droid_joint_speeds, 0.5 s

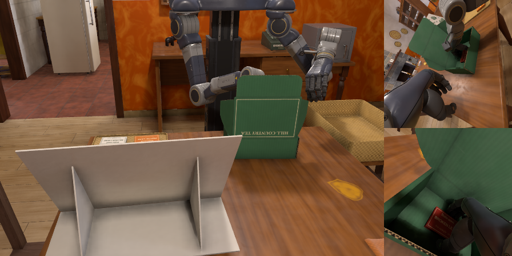R joints -29 30 -3 83 -20 -83 35, 541 4 779, 0 0 -100, 99 -10 0, 66, tips 15 6 124, 21 87 125, 4 87 125, -12 88 122, -27 89 109. L joints 66 43 -56 117 60 -89 -32, 456 235 911, 26 10 -96, -63 77 -9, 30, tips 15 -24 124, 21 -69 125, 4 -70 125, -13 -70 121, -27 -72 109. Torso joints 499. Base. Camera 1495 -330 1304, -90 10 -43, 11 99 0

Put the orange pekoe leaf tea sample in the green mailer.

[-0.01, 0.11, 0.00, 0.11, 0.01, -0.21, -0.07, 0.31, 0.000, 0.000, 0.000, 0.000, 0.000, 0.000, 0.000, 0.000, 0.000, 0.000, 0.000, 0.000, 0.000, 0.000, 0.000, 0.00, 0.00, 0.00, 0.00, 0.00, 0.00, 0.00, 0.69, 0.000, 0.000, 0.000, 0.000, 0.000, 0.000, 0.000, 0.000, 0.000, 0.000, 0.000, 0.000, 0.000, 0.000, 0.000, 0.000, 0.000, 0.000, 0.000]
